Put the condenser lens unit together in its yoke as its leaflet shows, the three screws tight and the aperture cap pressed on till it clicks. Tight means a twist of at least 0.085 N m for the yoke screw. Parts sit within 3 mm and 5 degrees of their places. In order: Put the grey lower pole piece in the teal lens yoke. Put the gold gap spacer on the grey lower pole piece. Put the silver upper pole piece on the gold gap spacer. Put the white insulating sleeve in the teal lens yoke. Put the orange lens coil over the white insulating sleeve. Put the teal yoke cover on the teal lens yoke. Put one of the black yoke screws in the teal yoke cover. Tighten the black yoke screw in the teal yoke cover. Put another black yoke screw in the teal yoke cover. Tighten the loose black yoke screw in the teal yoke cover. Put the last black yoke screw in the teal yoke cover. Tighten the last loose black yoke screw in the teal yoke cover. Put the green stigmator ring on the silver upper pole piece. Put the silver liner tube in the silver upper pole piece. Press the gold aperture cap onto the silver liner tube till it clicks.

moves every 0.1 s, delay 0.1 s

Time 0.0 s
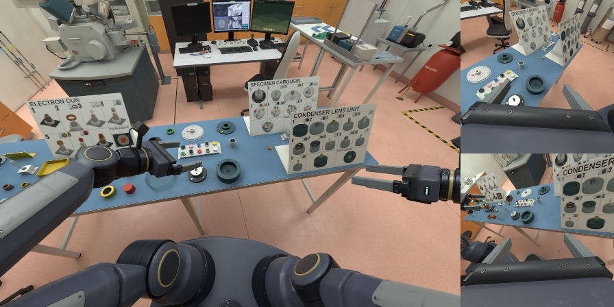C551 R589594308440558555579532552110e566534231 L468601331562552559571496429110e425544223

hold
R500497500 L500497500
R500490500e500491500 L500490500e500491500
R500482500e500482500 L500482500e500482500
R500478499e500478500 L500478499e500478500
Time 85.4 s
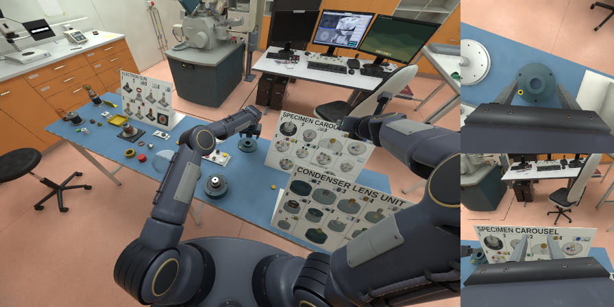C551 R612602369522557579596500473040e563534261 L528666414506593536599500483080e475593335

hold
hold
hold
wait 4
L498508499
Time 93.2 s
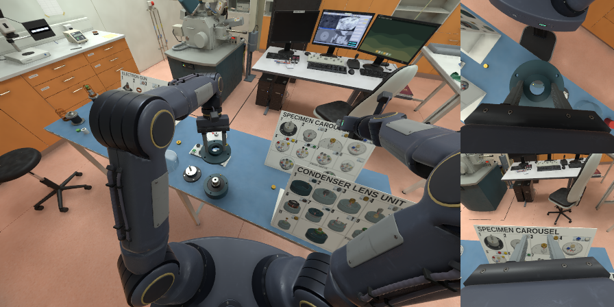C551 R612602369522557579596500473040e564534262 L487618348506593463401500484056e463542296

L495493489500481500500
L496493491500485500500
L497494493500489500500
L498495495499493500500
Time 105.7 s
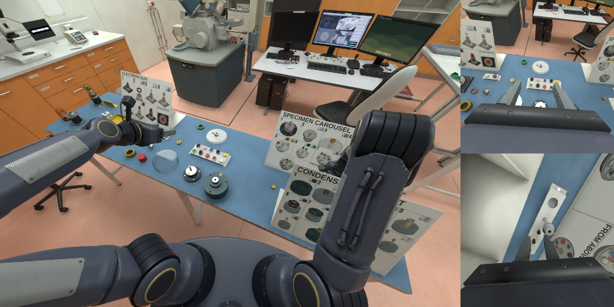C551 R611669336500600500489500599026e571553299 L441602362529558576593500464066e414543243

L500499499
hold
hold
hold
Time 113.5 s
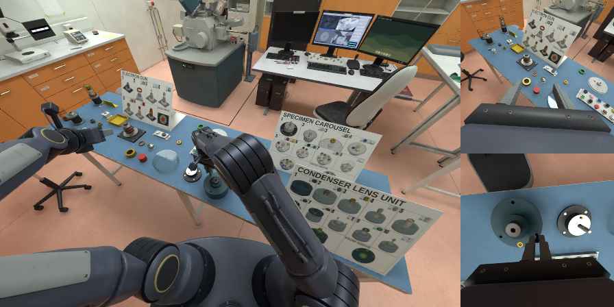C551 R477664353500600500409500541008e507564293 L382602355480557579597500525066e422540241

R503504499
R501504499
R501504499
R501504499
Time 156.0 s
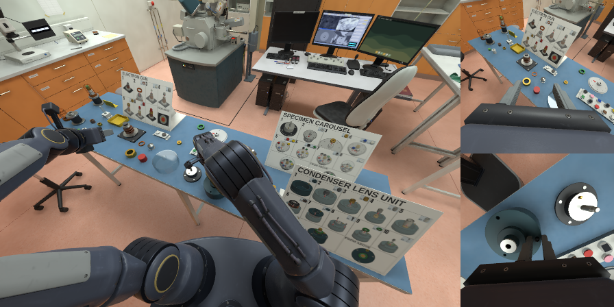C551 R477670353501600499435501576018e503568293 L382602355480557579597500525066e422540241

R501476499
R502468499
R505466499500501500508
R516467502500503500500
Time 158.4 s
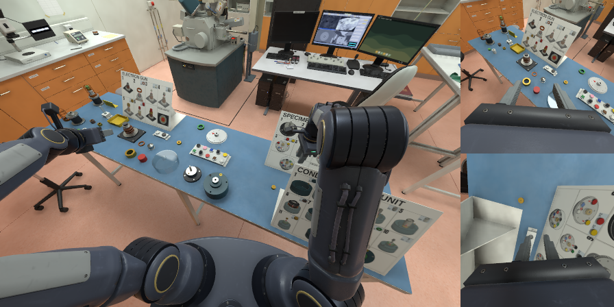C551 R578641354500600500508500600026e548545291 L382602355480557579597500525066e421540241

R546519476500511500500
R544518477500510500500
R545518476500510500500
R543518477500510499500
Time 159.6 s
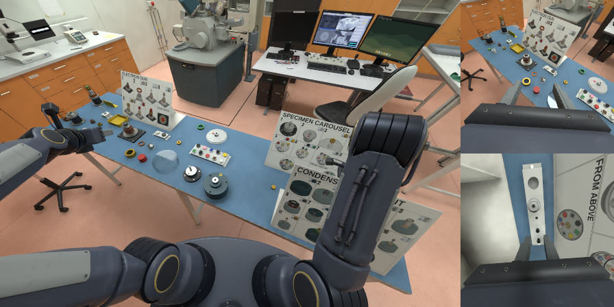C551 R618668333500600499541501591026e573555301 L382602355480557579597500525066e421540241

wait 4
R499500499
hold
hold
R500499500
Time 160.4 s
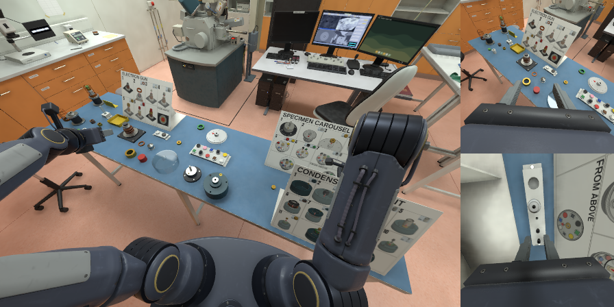C551 R618668333500600500541501591026e573555301 L382602355480557579597500525066e421540241

hold
R499504500
R498514501501500500500
R498519501
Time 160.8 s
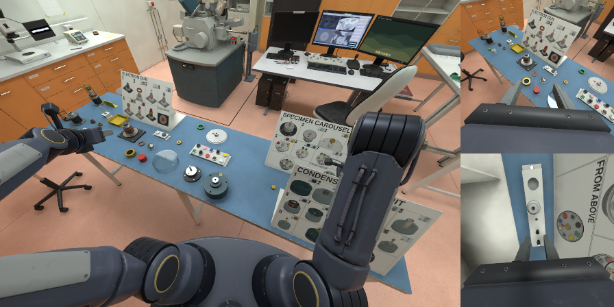C551 R618670334500600500541500591026e573555302 L382602355480557579597500525066e421540241

R499520500
R499514500
R500506499
hold
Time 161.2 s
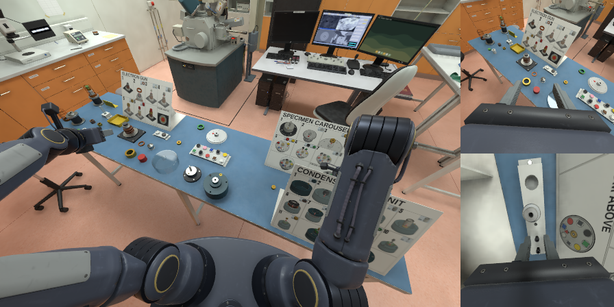C551 R617677334500600500541500591026e575559305 L382602355480557579597500525066e421540241

hold
hold
R500499499500500500474
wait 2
R500500500
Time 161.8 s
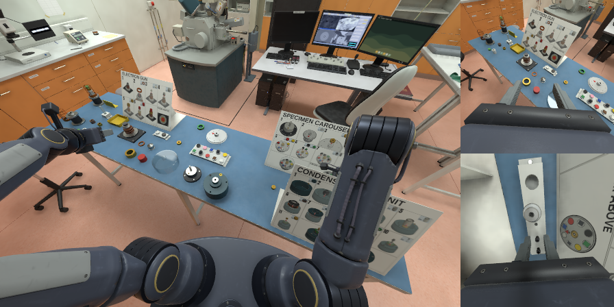C551 R617677334500600500541500591024e575560305 L382602355480557579597500525066e421540241

hold
R500500499
hold
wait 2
R500489499
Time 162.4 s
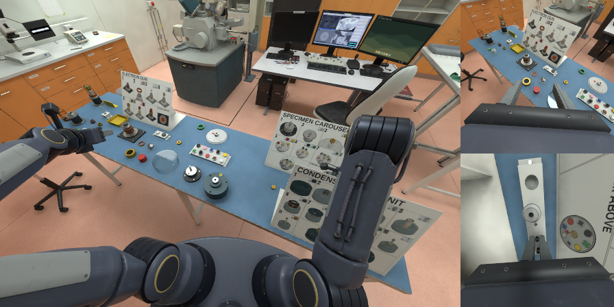C551 R617677334500600500541500591009e575560305 L382602355480557579597500525066e421540241

R500477499
R498468500
R495466501500499500500
R488464505500495500500e482483486
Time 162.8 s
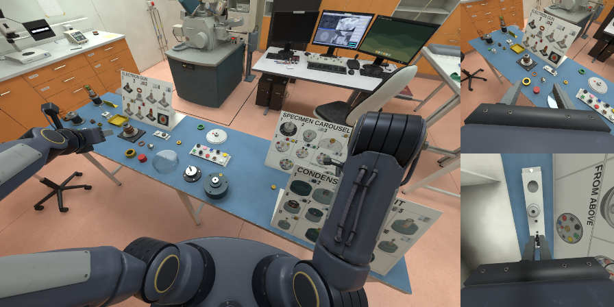C551 R617667334500600501541500591009e572555301 L382602355480557579597500525066e421540241

R480462510500491500500
R472463513500488499500
R468464515500487500500
R467464515499487500500
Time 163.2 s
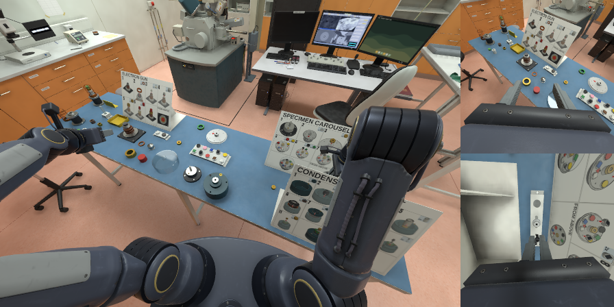C551 R607651339500600501527499596009e564547294 L382603355480557579597500525066e421540241

R468465515499487500500
R467463517500487500500
R467463516500487501500
R467464515500487501500
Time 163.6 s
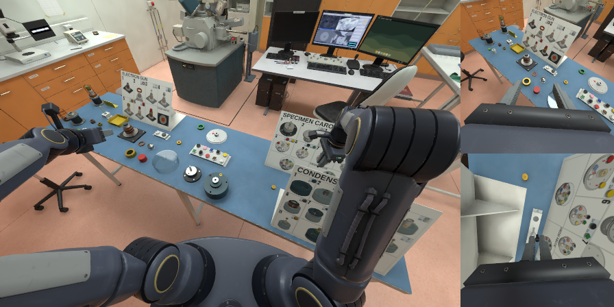C551 R592635347501600500507499600009e557542287 L382603356480557579597500525066e421540241

R466464516500486500500
R466464516500486500500
R466465515500486500500
R463469513500486500500
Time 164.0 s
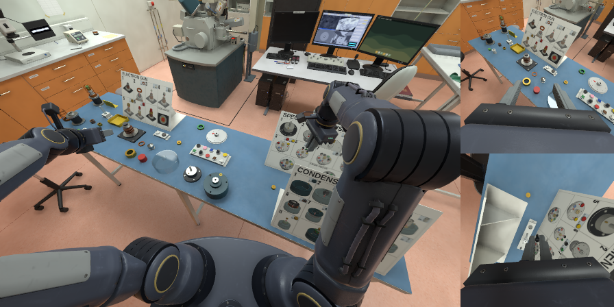C551 R577619354500600501486499599009e553540282 L382603356480557579597500525066e421540241

R459473512500484500500
R457483509500483500500
R454492505500483501500e484502500
R452503500500483501500
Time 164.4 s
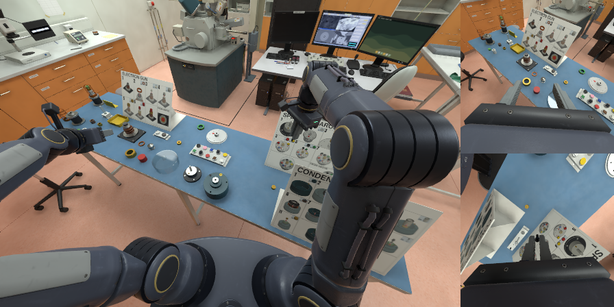C551 R559610359501600500463500593009e549540282 L382603355480557579597500525066e421540241

R453513495500483500500
R457522491500484500500
R460527489500485500500
R462530488500486500500
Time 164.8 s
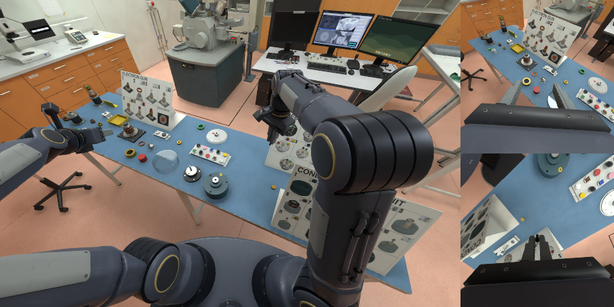C551 R539617357501600500441500580009e542540281 L382602355480557579597500525066e421540241

R463532487500487501500
R463533486500487501500
R464532487501487500500
R463532487501487500500
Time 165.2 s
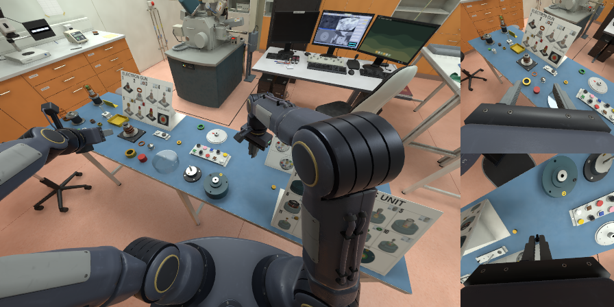C551 R522631352501600500425500567009e535541280 L382602356480557579597500525066e421540241

R463532487500487501500
R464532487500487501500
R465532487500487500500
R470533488500489500500e477513507
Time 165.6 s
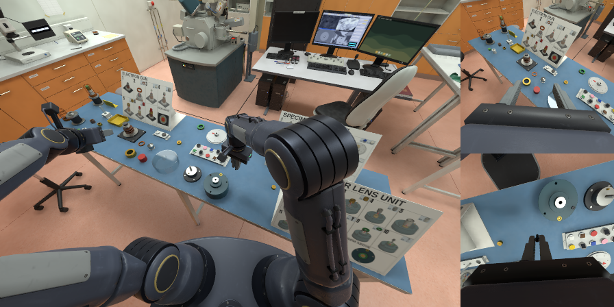C551 R505646346500600500414500550009e527545283 L382602356480557579597500525066e421540241

R477535491500491501500e479515509
R488532495e486513511
R497527498
R500514499
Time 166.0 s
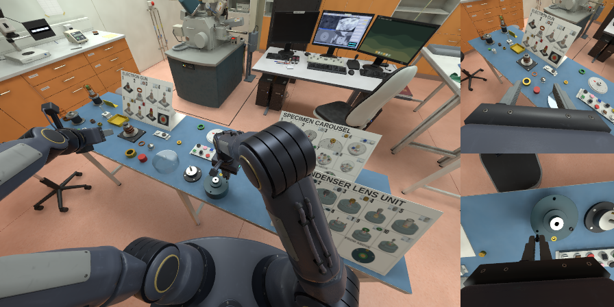C551 R497661343500600500409500541009e519551287 L382603356480557579597500525066e422540241

R501504499
hold
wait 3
R501500499
R501503499
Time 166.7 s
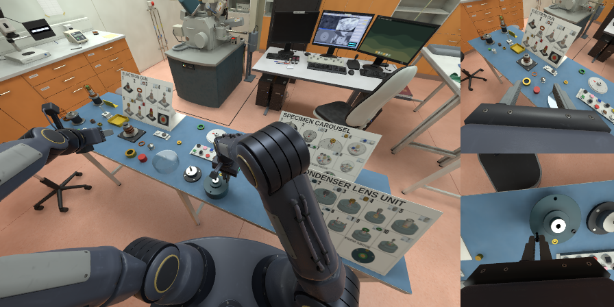C551 R497663343500600500409500541009e518552288 L382603356480557579597500525066e421540241

R502505498
R501505499
R501504499
R501505499
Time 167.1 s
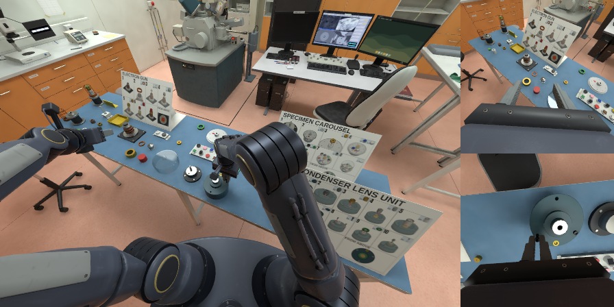C551 R497666343500600500409500541009e517553289 L382603356480557579597500525066e421540241

R501505499
R501505499
R501505499
R501505499
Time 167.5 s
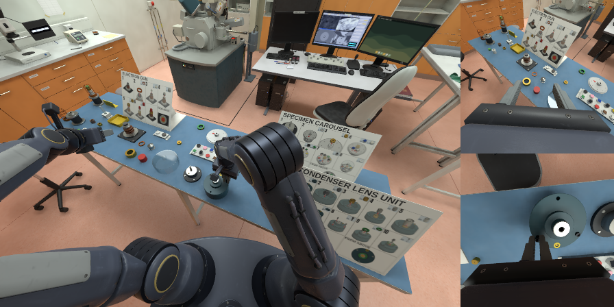C551 R497668343500600500409500541009e517554290 L382603356480557579597500525066e421540241

R500503499
R501499499
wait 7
R501499499500503499500
R501499499500519499500
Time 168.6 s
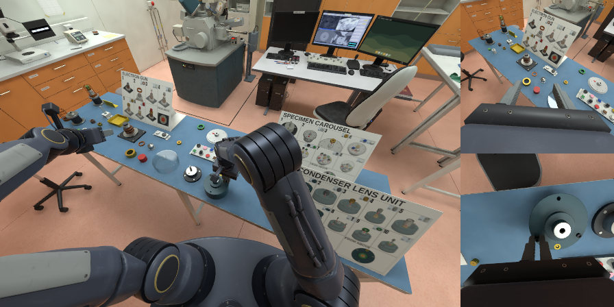C551 R497669343500600500409500541009e516555291 L382603355480557579597500525066e421540241

R501499499500536500500
R501499499501545500500
R501499499501545500500
R501499499500546500500
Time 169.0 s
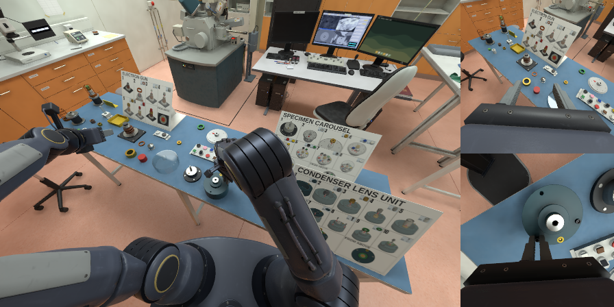C551 R497669343500600500436500577009e511556288 L382603355480557579597500525066e421540241

R501499499500546500500
R501499499501546500500
R501499499501545500500
R501499500501545500500
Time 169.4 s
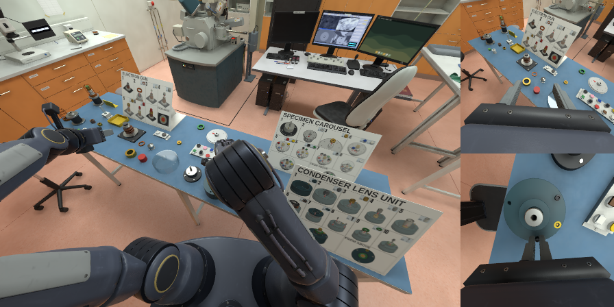C551 R497669343500600500501500600009e504559284 L382603355480557579597500525066e421540241

R501499500501546500500e481513490
R501499500501547500500
R501499500501544500515
R501499500500526500508
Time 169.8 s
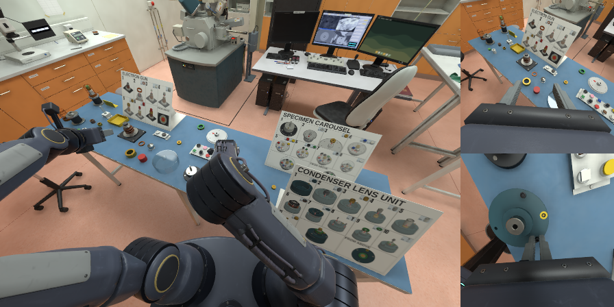C551 R497669343500600500565500576009e497564280 L382602356480557579597500525066e422540241

hold
hold
hold
hold
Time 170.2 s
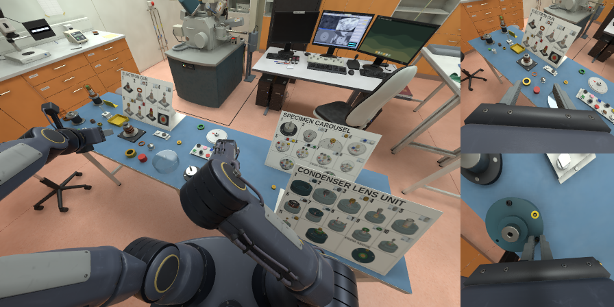C551 R497669344500600500581500558019e495566279 L382602356480557579597500525066e422540241

R501500498501496500500
R501500498500478500500
R501500499500459500500
R501500500500450500500
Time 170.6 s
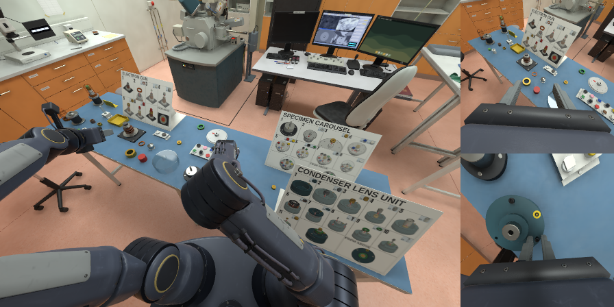C551 R497669343500600500572500570017e496564280 L382602356480557579597500525066e422540241

R501499499500448500500
R500499499500448500500e515491508
R501499499500449500500
R501499499500447500500
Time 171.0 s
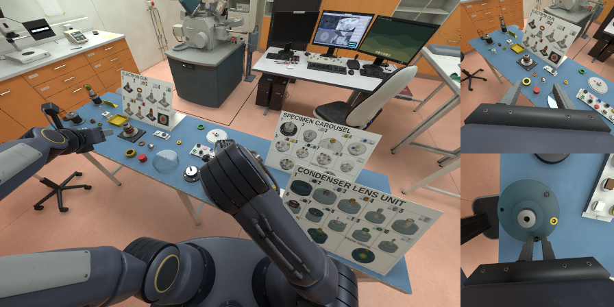C551 R497669343500600500504500600017e503560284 L382602356480557579597500525066e421540241

R501500499500449500500
R501500499500448500500
R501499499500448500500
R501499499500448500500
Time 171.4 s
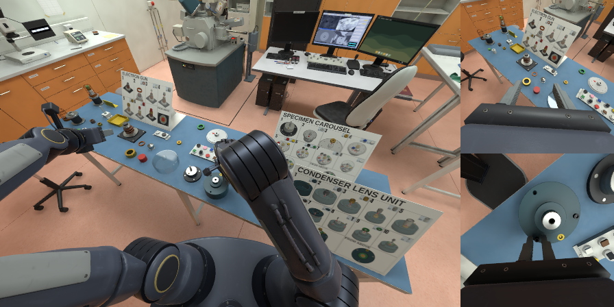C551 R497669343500600500432500573017e512556288 L382602356480557579597500525066e421540241

R501499499500449500500
R501499499499448499500
R501499499499448499500
R500499499500448500500
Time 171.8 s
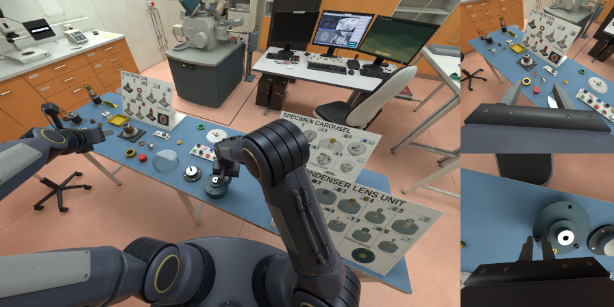C551 R497669343501600500400501503017e521555294 L382602356480557579597500525066e421540241

R501499499500449501500
R501500498500448500500e516501510
R501500499500448500500
R501499499500449500500
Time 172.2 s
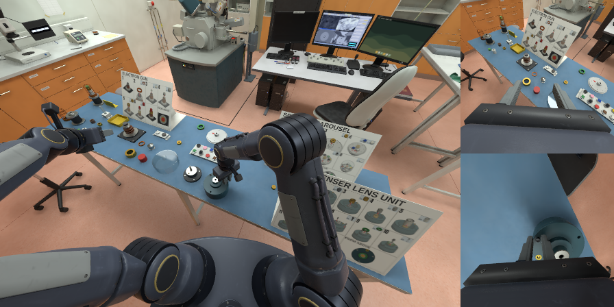C551 R497669343501600500428501431017e529554298 L382602355480557579597500525066e421540241

R501499499500449500500
R501499499500449500500
R501499499500449500500
R501500499500448500500
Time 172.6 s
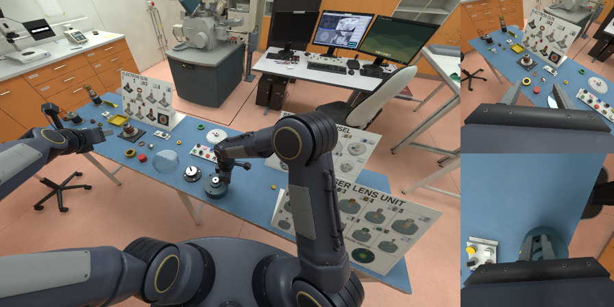C551 R497669343500600500497500400017e537556303 L382603355480557579597500525066e421540241

R501500499500449499500
R500499499500448499500e512507509
R500499499499448500500
R501500499499449500500
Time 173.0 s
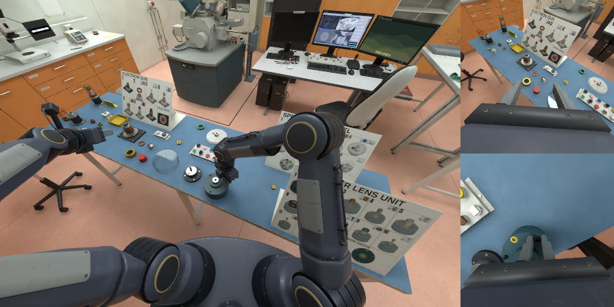C551 R497669343501600501570500428017e544559307 L382603355480557579597500525066e421540241

R502500499500452500500
R501499499500470500500
R501499499500490500500
hold
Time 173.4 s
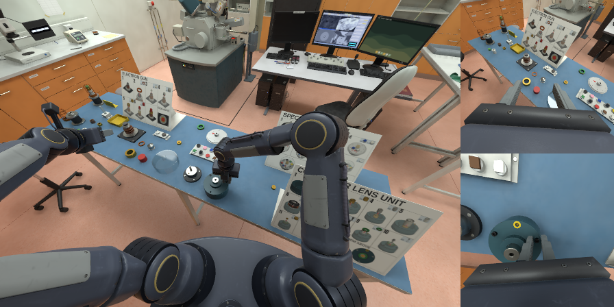C551 R497669343501600500599499484017e549562311 L382602355480557579597500525066e421540241

R501500498500500501483
hold
R501499499
hold
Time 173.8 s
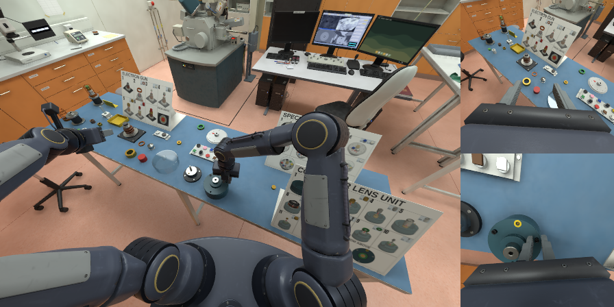C551 R497669343500600500599500486017e550562311 L382602355480557579597500525066e421540241

hold
hold
R501499499500504500500
R501499499500523499500
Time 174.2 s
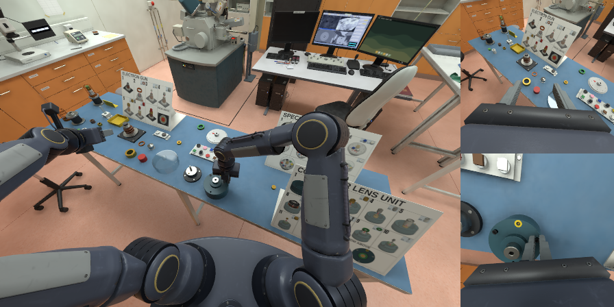C551 R497669343500600500599500486009e550562311 L382603355480557579597500525066e421540241

R501499499500543500500
R501499499501552500500
R501499499501553500500e480491489
R501499499500554500500
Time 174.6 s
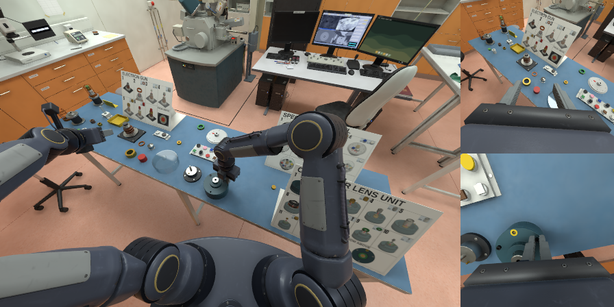C551 R497669343500600500578500437008e545559308 L382603355480557579597500525066e421540241

R501499499500555500500
R501499499501555500500
R501499499501553500500
R501499500500554500500
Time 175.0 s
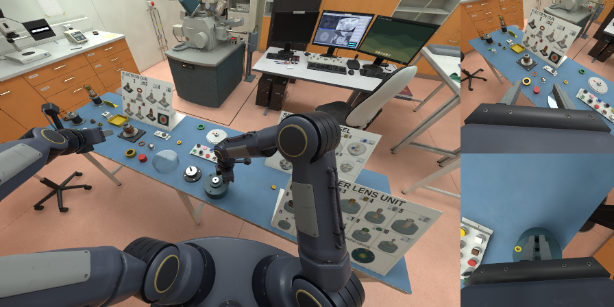C551 R497669343500600500507500400008e537556304 L382603355480557579597500525066e421540241

R501500500500555500500
R501500500501554500500
R501500500501553500500e477498487
R501500500501555500500
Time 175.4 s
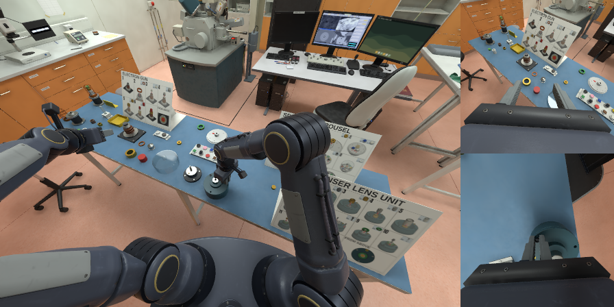C551 R497669343500600500432500426008e530555299 L382603356480557579597500525066e421540241

R501499500501555500500
R501500500501553500500
R501500500500554500500
R501500500500554500500
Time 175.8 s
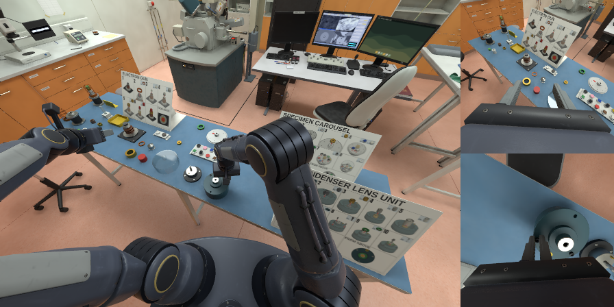C551 R497669343500600500400500500008e521555294 L382603356480557579597500525066e421540241

R501500500501553499500
R501500500501554499500
R502500500501555500500
R502500500501553500500
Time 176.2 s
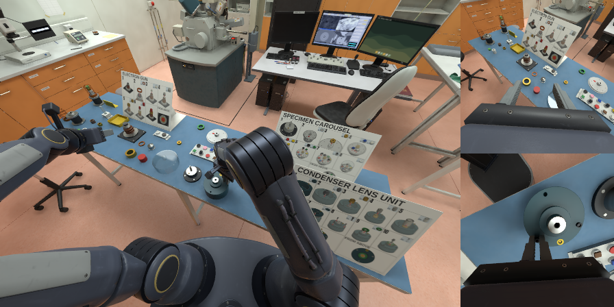C551 R497669343501600500432500573008e512556289 L382603356480557579597500525066e421540241

R502500500501554500500
R502500500501554500500e477512487
R502500500500549499500
R502500500500531499500
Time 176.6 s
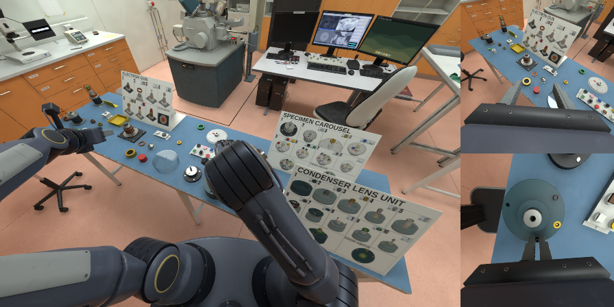C551 R497669343500600500507500600008e503560284 L382603356480557579597500525066e422540241

hold
hold
R502499499501500500500
hold
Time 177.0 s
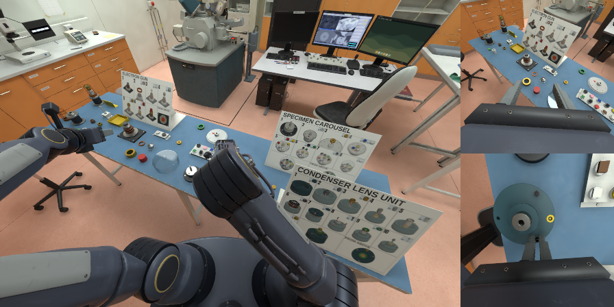C551 R497669343500600500534500594008e500562282 L382602356480557579597500525066e422540241

hold
R502499499500499500514
R502499499500499500509
hold
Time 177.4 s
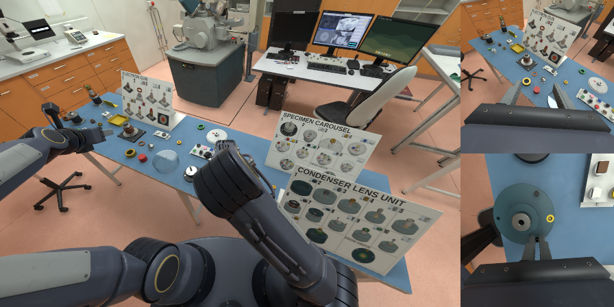C551 R497669343500600500534500594008e500561282 L382602356480557579597500525066e422540241

hold
hold
R501500499
hold
hold
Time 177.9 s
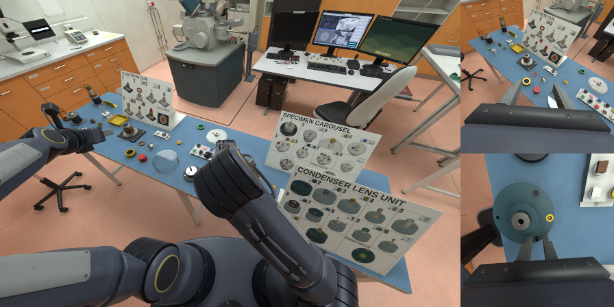C551 R497669343500600500534500594022e500561282 L382602356480557579597500525066e421540241

hold
hold
R500499499500496500500
R500500499500478500500
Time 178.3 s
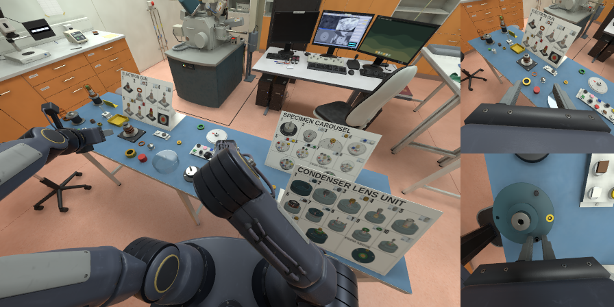C551 R497669343500600500534500594017e500562282 L382602356480557579597500525066e421540241

R501500499500457500500
R502499499500448500500
R501499499500447500500
R500499498500446500500
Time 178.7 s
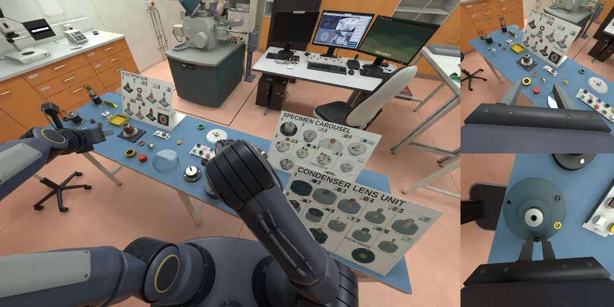C551 R497669343500600500481500598017e506559285 L382602356480557579597500525066e421540241

R500499499500446500500
R501499499500446500500
R501499499500446500500
R501499499500446500500e516497510
